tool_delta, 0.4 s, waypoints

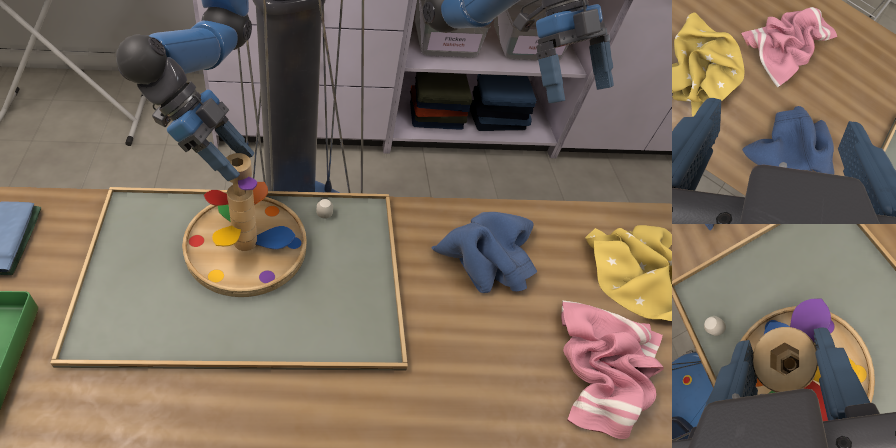R -134 681 708, 64 73 -24, -35 0 -94, 46. L 434 533 764, 29 73 -61, -90 0 -43, 94. Base. Camera 927, 4 76 64, 100 -6 0

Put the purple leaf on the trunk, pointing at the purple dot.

R485500517500500500490 L500500500 B500500500
